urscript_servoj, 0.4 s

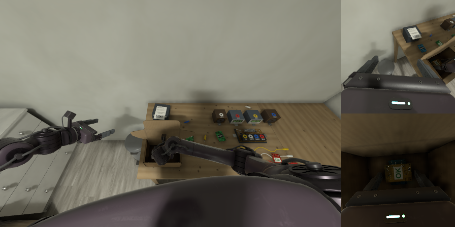R joints 22 21 -67 99 -52 -79 129, 358 -11 831, 34 -6 -94, -17 -98 0, 91. L joints 19 94 -47 122 -15 3 73, 476 266 1043, 58 -50 -64, -65 -76 0, 110. Torso joints 844. Base. Head -10 53. Camera 127 -11 1546, 59 -11 -80, -18 -98 0
servoj([0.3855, 0.3720, -1.1747, 1.7315, -0.9151, -1.3782, 2.2588]) # right
rq_move(44) # right
servoj([0.3350, 1.6380, -0.8281, 2.1328, -0.2636, 0.0439, 1.2681]) # left
rq_move(0) # left
set_torso([0.844])
set_base([0.000, 0.000, 0.0000])
set_head([-0.1790, 0.9295])

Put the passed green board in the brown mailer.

servoj([0.2229, 0.3337, -0.9058, 1.8769, -1.1748, -1.4597, 2.1065]) # right
servoj([0.3347, 1.6394, -0.8288, 2.1340, -0.2621, 0.0438, 1.2684]) # left
